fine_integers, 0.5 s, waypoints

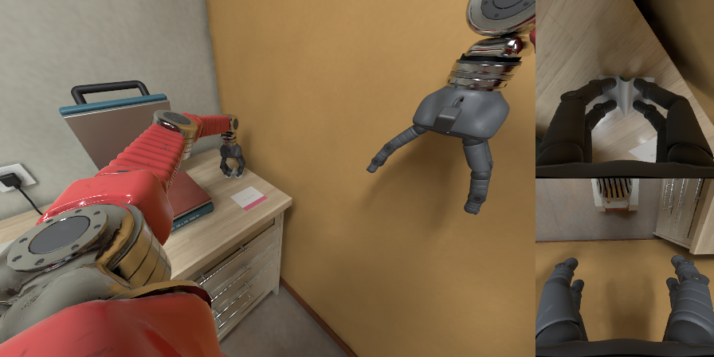R 464 85 1227, 0 0 -100, 0 100 0, 126, tips 18 -74 147, 18 74 147, -18 74 147, -18 -74 147. L 471 731 925, 0 0 -100, 72 -69 0, 23, tips 19 19 146, 18 -20 146, -18 -20 146, -18 21 146. Camera 83 65 1420, 55 60 -58, 74 -67 0
46357,8493,122677,-18,-31399,-7,12610,1842,-7384,14667,1842,7365,14673,-1842,7365,14673,-1842,-7366,14673,47055,73127,92493,28891,12309,51,2298,1863,1929,14616,1842,-1969,14629,-1842,-1953,14616,-1842,2074,14634

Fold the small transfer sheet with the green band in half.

46384,8541,122666,-19,-31404,-1,12610,1842,-7381,14669,1842,7362,14675,-1842,7362,14675,-1842,-7362,14675,47076,73179,93168,28904,12326,74,916,1863,1258,14619,1842,-1251,14631,-1842,-1331,14621,-1842,1346,14638
